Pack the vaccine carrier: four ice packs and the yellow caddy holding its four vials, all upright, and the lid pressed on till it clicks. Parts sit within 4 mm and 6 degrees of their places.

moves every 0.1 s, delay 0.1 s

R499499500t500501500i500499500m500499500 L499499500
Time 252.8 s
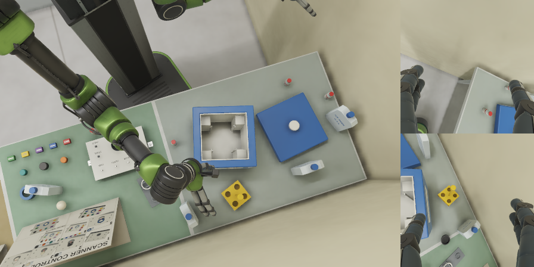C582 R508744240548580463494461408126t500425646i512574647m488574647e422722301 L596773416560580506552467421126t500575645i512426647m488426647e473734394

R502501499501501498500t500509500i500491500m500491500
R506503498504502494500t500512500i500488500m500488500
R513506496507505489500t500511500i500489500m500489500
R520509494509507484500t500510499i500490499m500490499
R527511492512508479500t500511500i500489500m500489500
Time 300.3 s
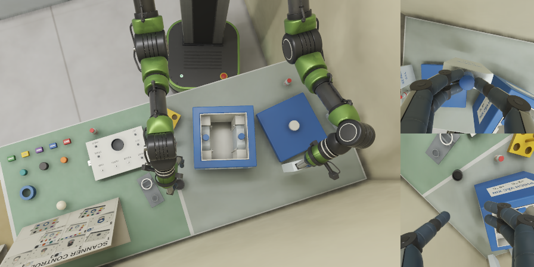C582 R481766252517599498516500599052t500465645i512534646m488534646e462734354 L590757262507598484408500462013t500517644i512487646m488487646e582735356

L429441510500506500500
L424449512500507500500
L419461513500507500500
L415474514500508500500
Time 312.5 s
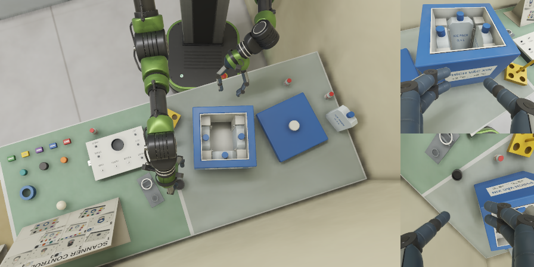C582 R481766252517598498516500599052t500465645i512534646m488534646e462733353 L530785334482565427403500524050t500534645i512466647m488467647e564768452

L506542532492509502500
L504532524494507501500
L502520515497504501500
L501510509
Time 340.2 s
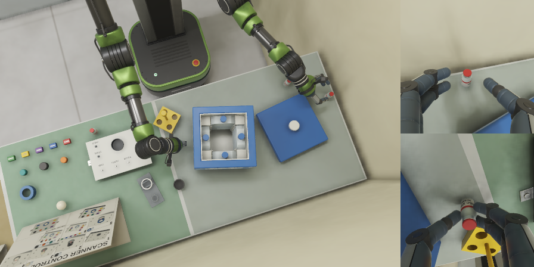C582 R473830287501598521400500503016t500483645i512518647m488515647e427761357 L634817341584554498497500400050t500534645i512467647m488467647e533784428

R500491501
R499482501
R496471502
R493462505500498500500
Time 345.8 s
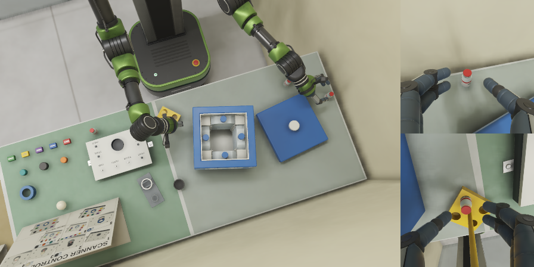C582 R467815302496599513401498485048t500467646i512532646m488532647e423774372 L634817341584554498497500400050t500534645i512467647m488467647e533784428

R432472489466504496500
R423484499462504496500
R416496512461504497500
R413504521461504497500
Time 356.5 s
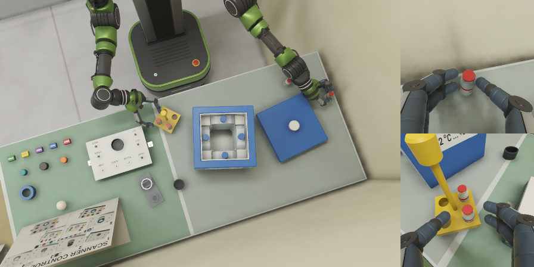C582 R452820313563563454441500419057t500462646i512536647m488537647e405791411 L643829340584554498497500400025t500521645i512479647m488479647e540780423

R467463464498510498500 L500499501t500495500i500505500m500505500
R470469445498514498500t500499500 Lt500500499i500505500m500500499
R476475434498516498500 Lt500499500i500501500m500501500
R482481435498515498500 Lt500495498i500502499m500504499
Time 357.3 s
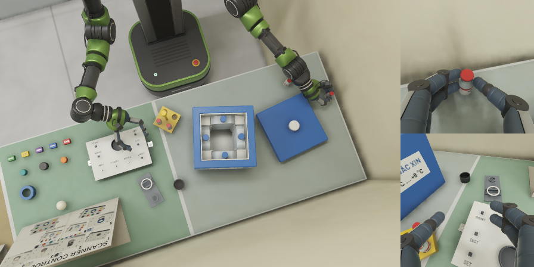C582 R437803285553558438424501436069t500456646i512543647m488542647e402786393 L643829340584554498497500400017t500517645i512484647m488482647e540780423

hold
R499499496
hold
hold
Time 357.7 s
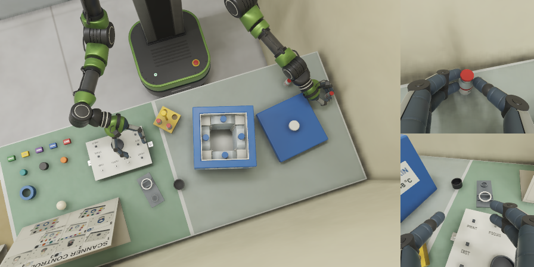C582 R436802279550558435421500439069t500456646i512543647m488542647e402785389 L643829340584554498497500400017t500517645i512484647m488482647e540780423

R500499501
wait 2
L500500501
R500499502
hold
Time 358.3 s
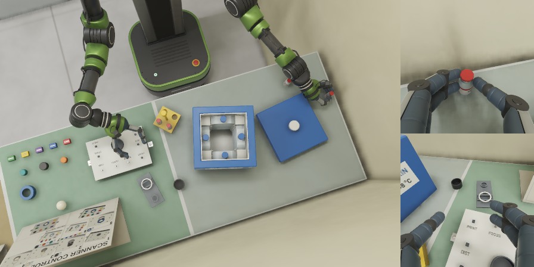C582 R436802279550558435421500439069t500456646i512543647m488542647e402785389 L643829340584554498497500400017t500517645i512484647m488482647e540780423

L500500501
hold
hold
L500491501
L499482501
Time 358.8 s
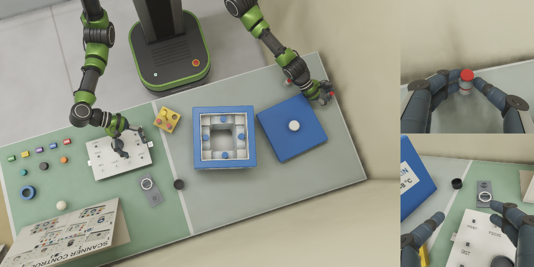C582 R436802279550558435421500439069t500456646i512543647m488542647e402785389 L643829340584554498497500400017t500517645i512484647m488482647e541780422

L495469500500501500500
L488461500500503500500
L471456499500507500500
L454456498500511500500
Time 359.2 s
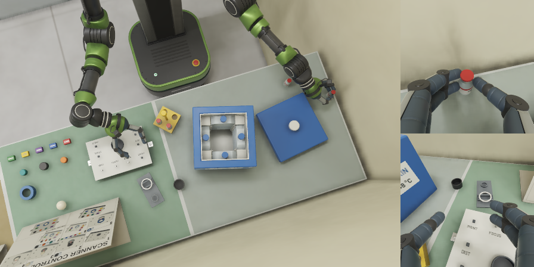C582 R437802279550558435421500439069t500456646i512543647m488542647e402785389 L642822340584554497496500400017t500517645i512484646m488482647e539781424

L435463498500516500500
L422472497500520500500
L415482498500523500500
L411488498500525500500
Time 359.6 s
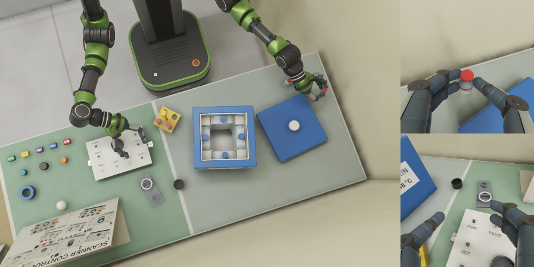C582 R436802279550558435421500439069t500456646i512543647m488542647e402785389 L625810339583554485482500402017t500517645i512484646m488482647e529787433

L410493498499525500500
L410495499499526500500
L410497499499526500500
L411498499500526500500t500494498i500505498
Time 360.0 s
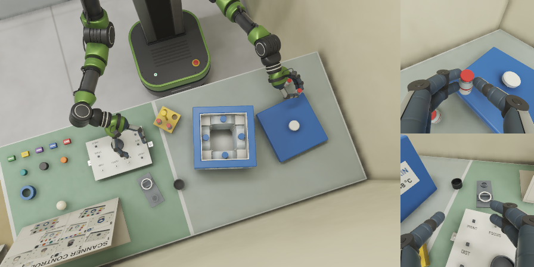C582 R436802279550558435421500439069t500456646i512543647m488542647e402785389 L597807338576554463457499410017t500517645i512484646m488482647e517791446

L411499499500526500500
L411500500500527500500
L410500500500527500500
L410500501500527500500
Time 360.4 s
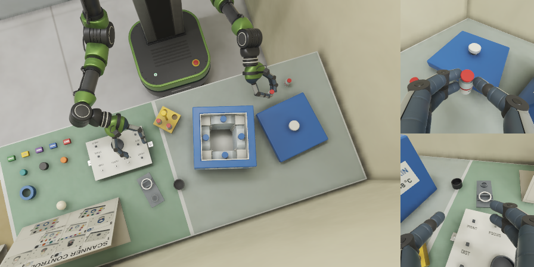C582 R436802279550558435421500439069t500456646i512543647m488542647e402785389 L569807336563554444433500425017t500517645i512484646m488482647e510791458

L411500501500527500500
L411500501500528501500
L411500500499528501500
L411501500499528501500
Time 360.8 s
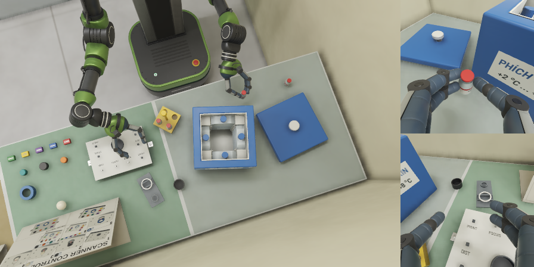C582 R436802279550558435421500439069t500456646i512543647m488542647e402785389 L541806336544554428415500447017t500517645i512484646m488482647e507790467

L411502499500529500500
L412503499500529500500
L412504496500530500500
L413507492500530501500
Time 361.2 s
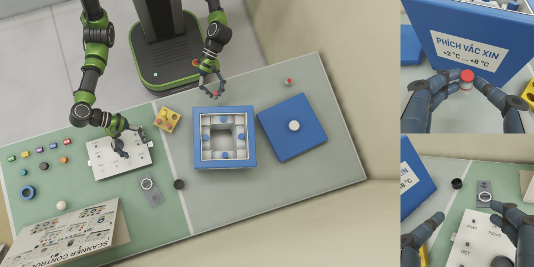C582 R436802279550558435421500439069t500456646i512543647m488542647e402785389 L512807335521553418403500475017t500517645i512484646m488482647e509790470

L417513485500530501500
L424519477500529501500
L440524469500527501500
L457527464500523500500
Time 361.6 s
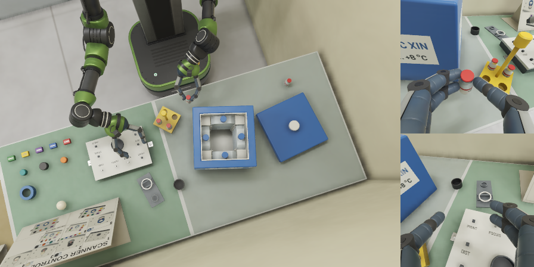C582 R436802279550558435421500439069t500456646i512543647m488542647e402785389 L486810331495553416400500506017t500517645i512484646m488482647e511791463

L475526464500518500500
L487521469500512500500
L495513480500507501500
hold
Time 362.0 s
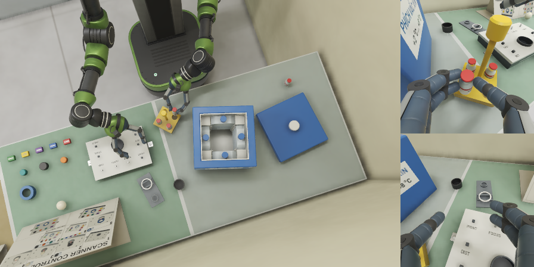C582 R436802279550558435421500439069t500456646i512543647m488542647e402785389 L474818320477553419404500527017t500517645i512484646m488482647e510791447

L500502498500502500500
hold
hold
hold
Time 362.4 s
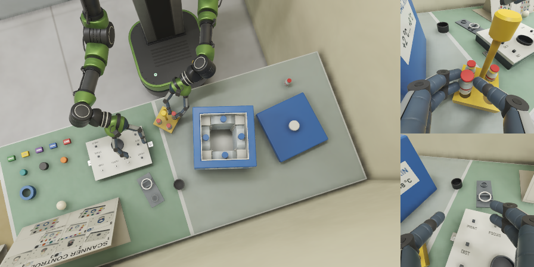C582 R436802279550558435421500439069t500456646i512543647m488542647e402785389 L474820318474553419405500531017t500517645i512484646m488482647e510791444

hold
hold
L501500501
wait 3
L500500501
L500502501502500500500
L500503501504500499500
L499505501505500499500
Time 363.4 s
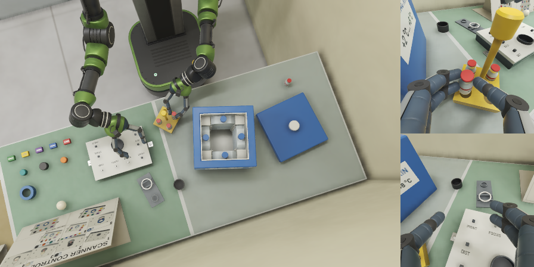C582 R436802279550558435421500439069t500456646i512543647m488542647e402785389 L474820317474554420405500531017t500517645i512484646m488482647e510790443

L499505501505500498500
L499505501
L500504500
L500503501501500500500
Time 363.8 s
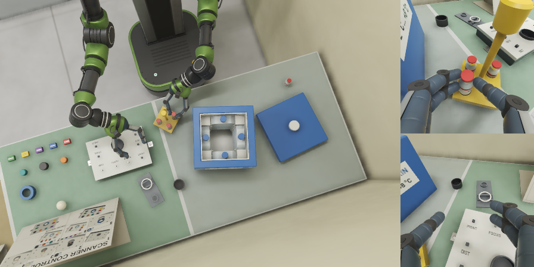C582 R436802279550558435421500439069t500456646i512543647m488542647e402785389 L473822318475558423405500531017t500517645i512484646m488482647e510790442

L500503501
L500502501
L500503501
L501504501
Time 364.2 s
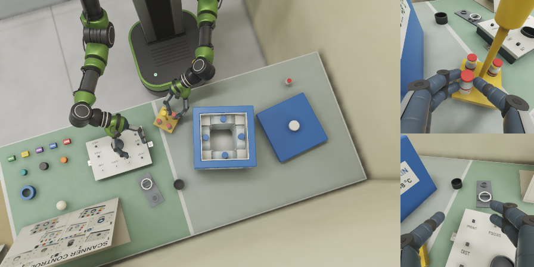C582 R436802279550558435421500439069t500456646i512543647m488542647e402785389 L473824317475559423405500531017t500517645i512484646m488482647e510790441

L501505501
L501506501
L500507501
L500507501
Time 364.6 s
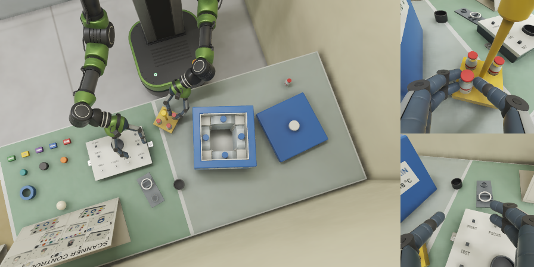C582 R436802279550558435421500439069t500456646i512543647m488542647e402785389 L473825317475559423405500531017t500517645i512484646m488482647e510790441

L500507501
L500507501
hold
hold
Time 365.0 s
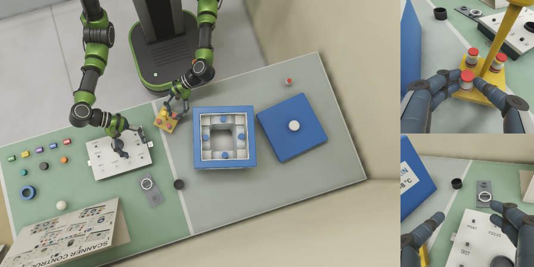C582 R436802279550558435421500439069t500456646i512543647m488542647e402785389 L473828317475559423405500531017t500517645i512484646m488482647e510790441

L500499501
hold
hold
hold
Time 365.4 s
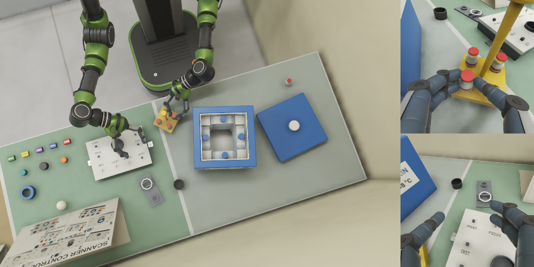C582 R436802279550558435421500439069t500456646i512543647m488542647e402785389 L473828317475559423405500531017t500517645i512484646m488482646e510790441

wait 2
L501499502t500496499i500503499m500505498
L501498502t500499500i500501500m500501500
Lt500501500i500499500m500499500
L501497502t500502500i500497500m500497500
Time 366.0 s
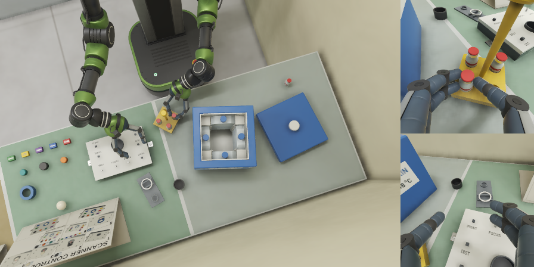C582 R436802279550558435421500439069t500456646i512543647m488542647e402785389 L473828318475559423405500531018t500518645i512484646m488482646e510790441

L502493504t500503500i500496500m500496500
L502487507t500506500i500494500m500495500
L503480511t500514500i500486500m500487500
L504474515t500513500i500487500
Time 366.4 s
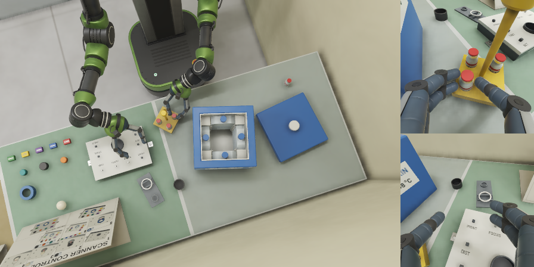C582 R436802279550558435421500439069t500456646i512543647m488542647e402785389 L474826318475559423405500531025t500521646i512480646m488478647e510790442

L504469523500498500500
L505466532500495500500
L518468540500487500500
L535473545500480500500
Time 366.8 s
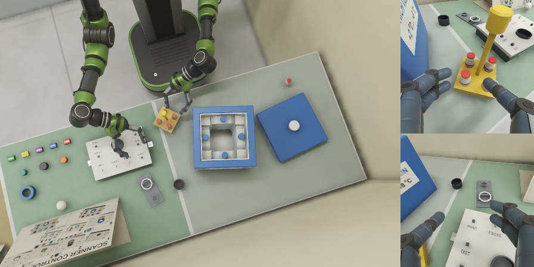C582 R436802279550558435421500439069t500456646i512543647m488542647e402785389 L475817324476559423404500529049t500533646i512468646m488468647e510791448

L555481542499473500500
L569488536499470499500
L577495528499468499500
L581499523500467499500
